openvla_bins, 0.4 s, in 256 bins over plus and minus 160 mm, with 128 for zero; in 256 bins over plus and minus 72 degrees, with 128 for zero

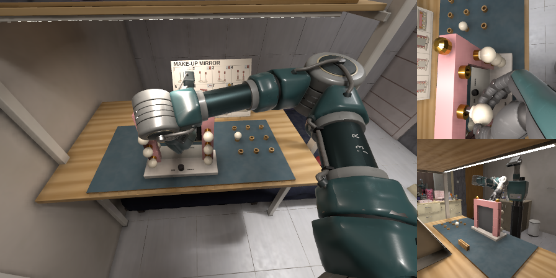R -104 -30 514, -48 -16 86, 71 50 49, 26, tips 14 23 124, 24 65 125, 6 64 125, -10 43 56, -22 42 51. Base. Head -17 45. Camera 591, 0 -71 -71

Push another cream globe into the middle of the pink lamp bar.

127 127 130 128 128 128 31 129 129 128 128 128 128 128 128 128 128 128 128 128 128 128 128 128 128 128 128
